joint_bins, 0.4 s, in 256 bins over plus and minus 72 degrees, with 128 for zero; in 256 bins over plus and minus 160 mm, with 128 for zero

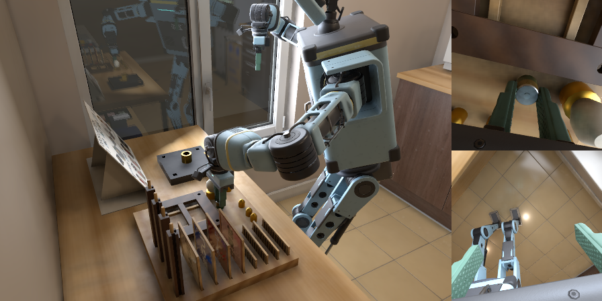R joints 114 67 -66 135 -66 108 -107, 300 -279 347, 0 0 -100, 0 -100 0, 110. L joints 90 64 -97 113 74 -73 84, 401 330 56, 0 1 -100, 54 -84 -1, 25. Torso joints 476. Base. Camera 278 1229 757, 10 -87 -49, -99 -11 -1

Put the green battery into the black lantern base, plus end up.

128 128 128 128 128 128 128 255 131 130 130 131 131 124 128 0 128 128 128 128
